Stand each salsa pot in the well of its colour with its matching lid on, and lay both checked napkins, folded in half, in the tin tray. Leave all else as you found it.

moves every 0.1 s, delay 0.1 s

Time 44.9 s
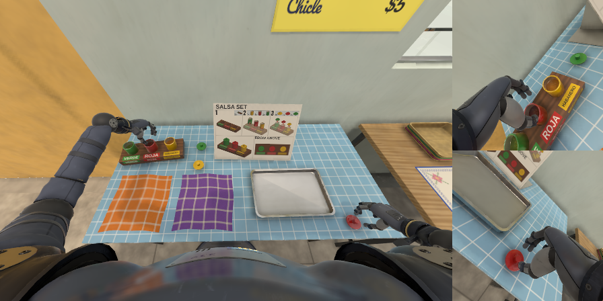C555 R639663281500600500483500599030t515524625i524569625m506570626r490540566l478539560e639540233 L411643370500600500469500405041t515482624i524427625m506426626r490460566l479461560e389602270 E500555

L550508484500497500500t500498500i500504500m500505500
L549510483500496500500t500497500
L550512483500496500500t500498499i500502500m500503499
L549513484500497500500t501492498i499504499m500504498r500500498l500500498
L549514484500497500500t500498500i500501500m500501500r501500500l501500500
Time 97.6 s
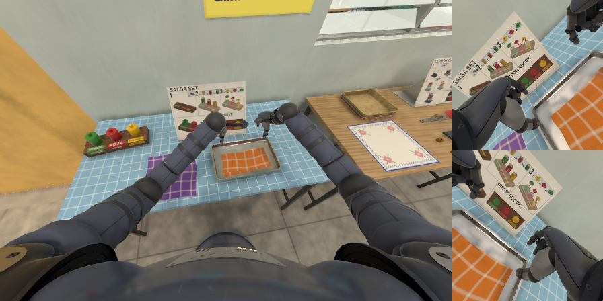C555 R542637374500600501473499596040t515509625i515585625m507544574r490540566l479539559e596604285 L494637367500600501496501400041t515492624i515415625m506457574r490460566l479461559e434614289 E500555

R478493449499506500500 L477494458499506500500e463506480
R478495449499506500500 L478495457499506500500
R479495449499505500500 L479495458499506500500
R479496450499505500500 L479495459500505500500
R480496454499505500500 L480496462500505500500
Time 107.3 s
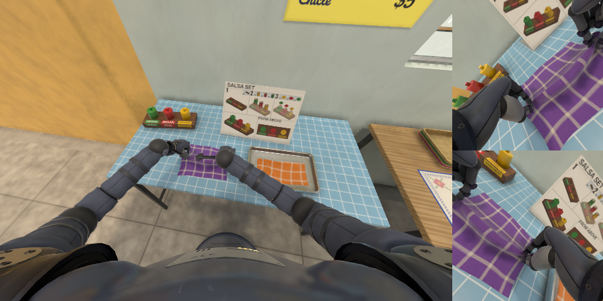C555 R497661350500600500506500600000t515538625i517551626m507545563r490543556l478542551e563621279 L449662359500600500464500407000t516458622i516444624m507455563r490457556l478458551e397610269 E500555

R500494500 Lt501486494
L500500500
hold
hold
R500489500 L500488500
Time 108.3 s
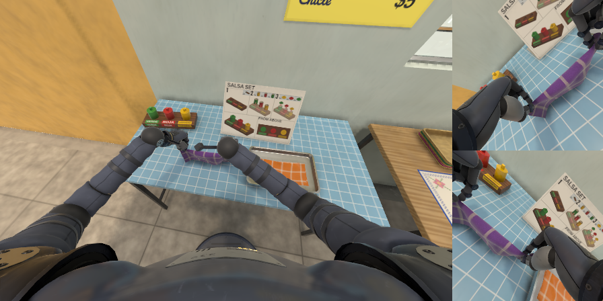C555 R502643348500600500502500600000t515538625i517551626m507545563r490543556l478542551e567619281 L453643355500600500467500406000t517458623i517444624m507455563r490457556l478458551e396608270 E500555

R535480479500493500500 L534480468500494500500
R536482479499493500500 L535482467499494500500
R535484479499493500500 L534484468499493500500
R532485480500494499500 L532485470500493500500e520511505
R526489484500495499500 L526488475500495500500
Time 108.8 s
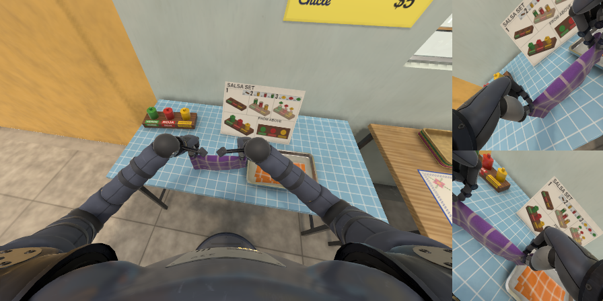C555 R521633336500600501489499599000t515538625i517551626m507545563r490543556l478542551e587617274 L472633337500600501480501402000t517458623i518444624m507455563r490457556l478458551e404614270 E500555

R519492488499496500500 L519491482499497500500
R510496494 L510496491
R503499499 L503499498
L500500501500500500500
hold
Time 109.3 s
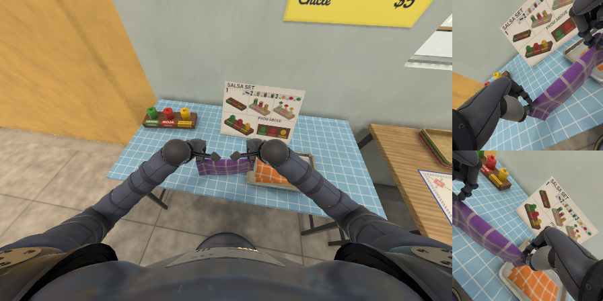C555 R525631333500600500486500599000t515538625i517551626m507545563r490543556l478542551e593615271 L476631334500600500482500402000t517458623i518444624m507455563r490457556l478458551e408616271 E500555

hold
hold
hold
hold
hold
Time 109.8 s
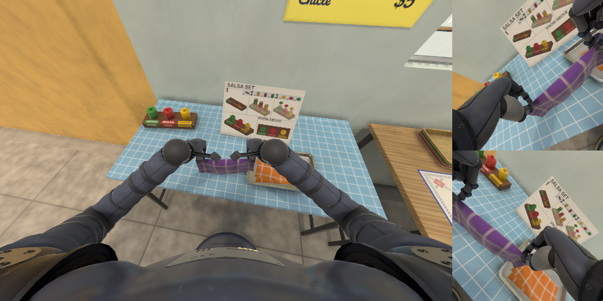C555 R525631333500600500486500599000t515538625i517551626m507545563r490543556l478542551e593615271 L476631334500600500482500402000t517458623i518444624m507455563r490457556l478458551e408616271 E500555

hold
B500500499
B500500492
B500500477
B500500459
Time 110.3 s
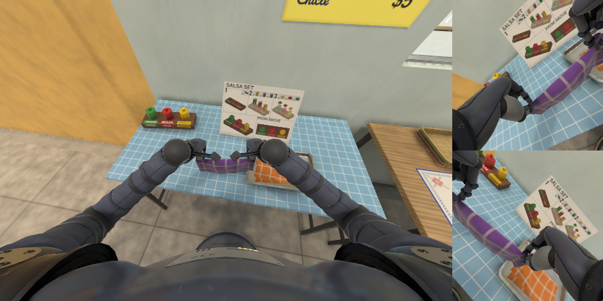C555 R526631333500600500487500599000t515538625i517551626m507545563r490543556l478542551e593615271 L476631334500600500482500402000t517458623i518444624m507455563r490457556l478458551e408616271 E500555

R502500499 L502500500 B500500445
B500500436
B500500433
R501500500 B500500435
R500500500 B500500442
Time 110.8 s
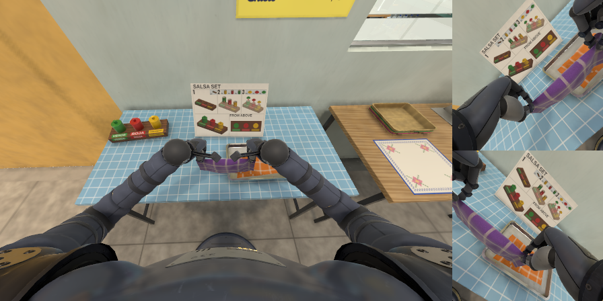C555 R526631333500600500486500599000t515538625i517551626m507545563r490543556l478542551e593615271 L476631334500600500482500402000t517458623i518444624m507455563r490457556l478458551e408616271 E500555

B500500453
B500500469
R498500500 B500500486
L498500499
hold
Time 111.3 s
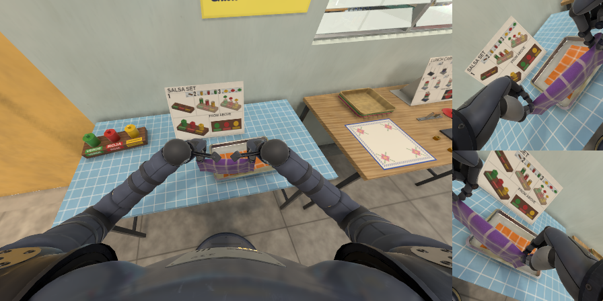C555 R525631333500600500486500599000t515538625i517551626m507545563r490543556l478542551e593615271 L476631333500600500482500402000t517458623i518444624m507455563r490457556l478458551e408616271 E500555

hold
hold
hold
hold
hold
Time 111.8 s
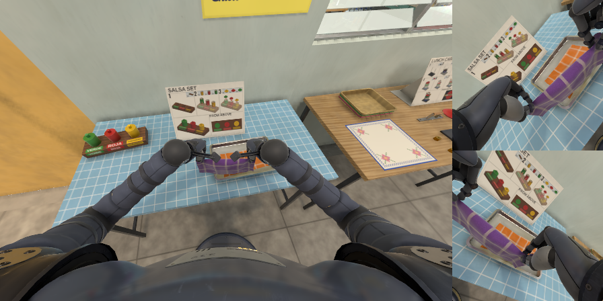C555 R525631333500600500486500599000t515538625i517551626m507545563r490543556l478542551e593615271 L476631333500600500482500402000t517458623i518444624m507455563r490457556l478458551e408616271 E500555

hold
hold
hold
R510498505500498500500 L510498501500498500500
R521497511500495500500 L522497503500495500500
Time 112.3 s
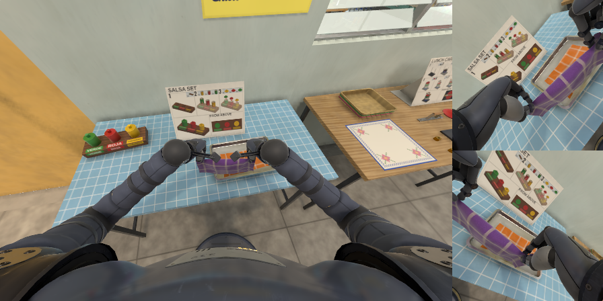C555 R527631334500600500485500599000t515538625i517551626m507545563r490543556l478542551e595615271 L478631334501600500483500401000t517458623i518444624m507455563r490457556l478458551e410616272 E500555

R533501516500493500500 L534501505500493500500
R541508520500492500500 L541507506500492500500
R543512521500492500500 L544511506500492501500
R539512519500492501500 L541513506500492501500
R531510516500494501500 L532511505500493500500
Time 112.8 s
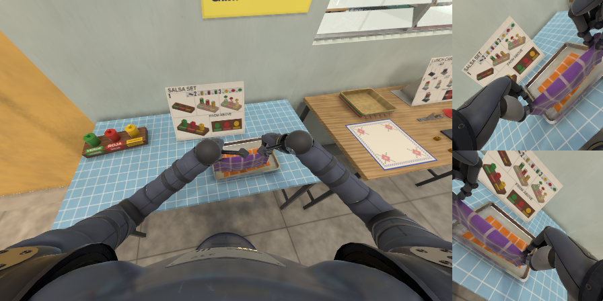C555 R548635345500600499470501595000t515538625i517551626m507545563r490543556l478542551e609606266 L500635337500600500499500400000t517458623i518444624m507455563r490457556l478458551e431620278 E500555

R522507512501496500500 L523508503501495499500
R511504506 L512504501
R503501501500499500500
R499500499
hold
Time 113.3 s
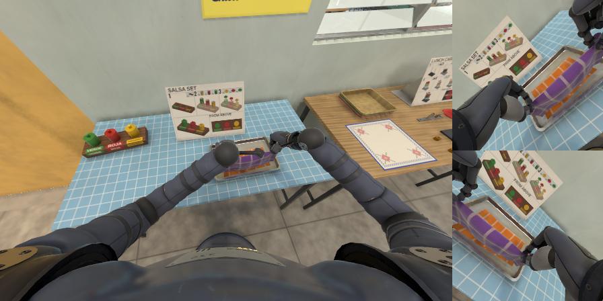C555 R553637347499600500467500595000t515538625i517551626m507545563r490543556l478542551e613603264 L504637337500600501502501400000t517458623i518444624m507455563r490457556l478458551e438621279 E500555

hold
hold
hold
hold
hold
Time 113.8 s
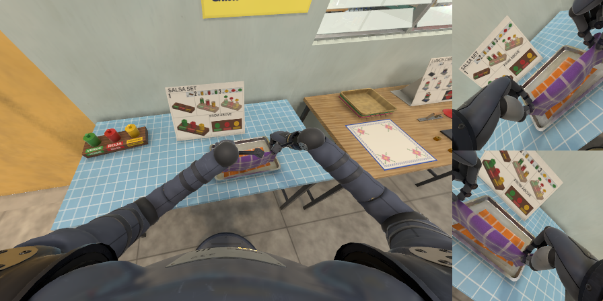C555 R553637347500600500467500595000t515538625i517551626m507545563r490543556l478542551e613603264 L504637337500600501502501400000t517458623i518444624m507455563r490457556l478458551e438621279 E500555

hold
hold
hold
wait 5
R500511501 L500511501e496500500
R500522503 L500522503
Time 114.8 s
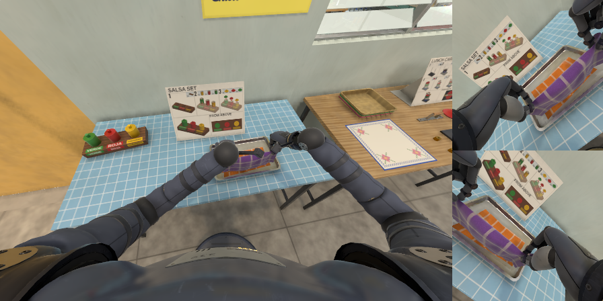C555 R553638347500600500467500595000t515538625i517551626m507545563r490543556l478542551e613604264 L504638338500600501502501400000t517458623i518444624m507455563r490457556l478458551e437621279 E500555

R499528506 L499528506
R499528510 L498528510
R497526515 L497526516
R496522521 L495522522
R495519525 L495519525500500500500
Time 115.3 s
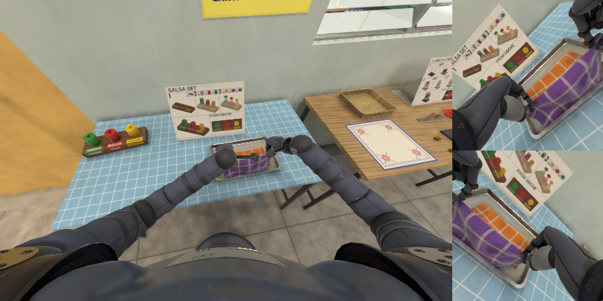C555 R552652354499600499467500595000t515538625i517551626m507545563r490543556l478542551e607608266 L503652344500600500502500400000t517458623i518444624m507455563r490457556l478458551e436621278 E500555

R495518526 L495518525
R495518524 L495518524
R496518521 L495519522
R496518520 L496518520
R496518519 L496518518
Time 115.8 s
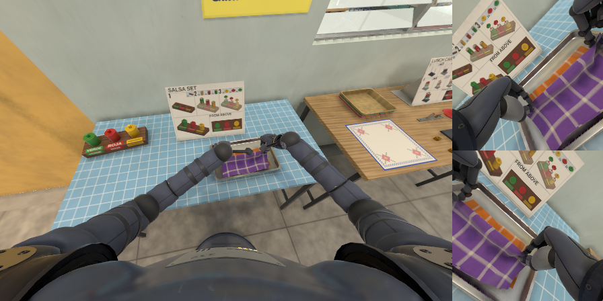C555 R549662366499600499467501594000t515538625i517551626m507545563r490543556l478542551e598611275 L501662357500600500502500400000t517458623i518444624m507455563r490457556l478458551e438619281 E500555

R496519518 L496518518
R497519518 L496518518
R497517516 L497517516e504494509
R497514514 L498515513
R498508508t502516493i502487494m500499502r500499502l500499501 L499508507t500492497i501510496m500500502r500501502l500501501
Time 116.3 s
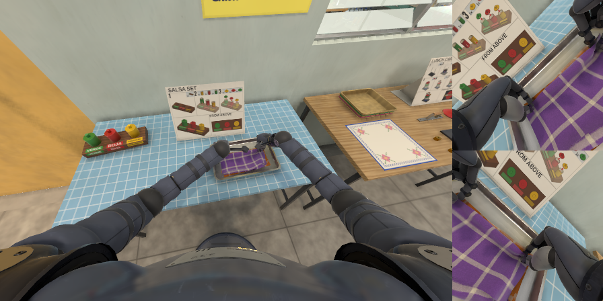C555 R547673376499600499467501595000t515538625i517552626m507545563r490543556l478542551e589611281 L499673366500600500502500400000t517458623i518444624m507455563r490457556l478458551e440617285 E500555

Rt500502497i499501498m500499506r500498506l500499503 L499502502t499503500i499500499m500501507r500501504l501501503
Rt500493499i498512500m500497509r500499506l501497506 Lt498510502i498493501m500503508r500502508l501503506
Rt500491500i497512500m500499508r500499504l501498507 Lt498512502i498492501m500501508r500501505l501502507
Rt500491501i498511501m500500503r500500502
Rt500496500i499504500m500500502r500500502 Lt500504500m500499503r500500502
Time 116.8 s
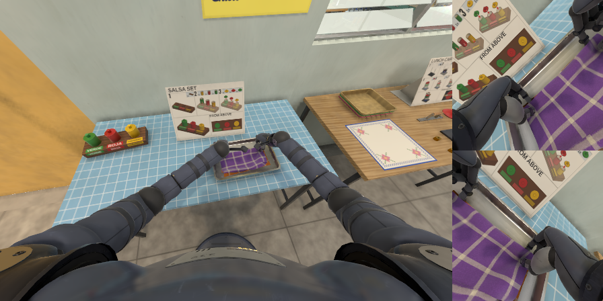C555 R547673376500600500467500595007t515531624i515563625m507543572r490541562l479539558e589611282 L499673366500600500502500400007t515469624i516437625m507457572r490459563l479461558e441617285 E500555

Rt500499500m499501502r500500502 Lr500500502l500500501
R500500501i500499500r500500502l500500501 L500500501r500500502l500500501
R499500507r500500502 L499500507
R497500514 L498500514r500501501
R496501518r500499501 L496501518
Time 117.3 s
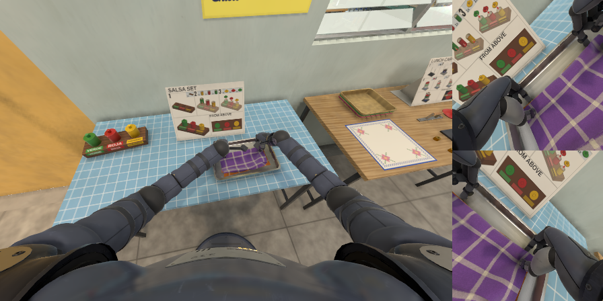C555 R547673379499600500467500595008t515530624i515563625m506544574r490541565l479539560e587610285 L498673369500600500502500400008t515470624i515436625m507456574r490459565l478461560e442616287 E500555

R496500517r500499501 L496500518
R497492512 L498492513
R499481507 L499481507
R500470503 L499470502
R500463499t500496500i500505500 L500463499t500505500i500495500
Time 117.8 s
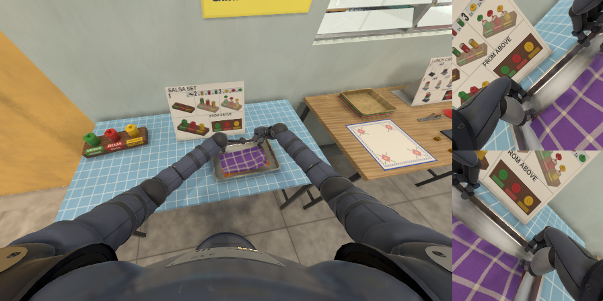C555 R546666385500600500467500594008t515530624i515563625m506544574r490540566l479539560e585607289 L497666375500600500502500400008t515470624i515436625m507456574r490460566l479461560e442613291 E500555

R501460495t500489500i500511500 L501459495t500511500i500489500
R503459490 L502459490
R504459482t500493500e523492493 L504460482e491497502
R505460475 L505460476
R505463472 L505462473
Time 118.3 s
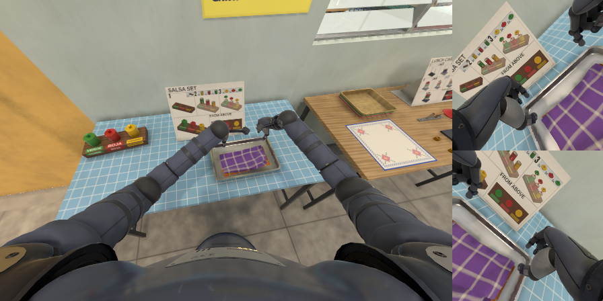C555 R547642376500600500467500595024t515519624i515574625m506544574r490540566l479539560e596604286 L499642367500600501502501400024t515480624i515426625m507456574r490460566l479461560e438612292 E500555

R505466473 L506466473
R504473479 L504474478
R503482485 L503482485
R501491492 L502491493
hold
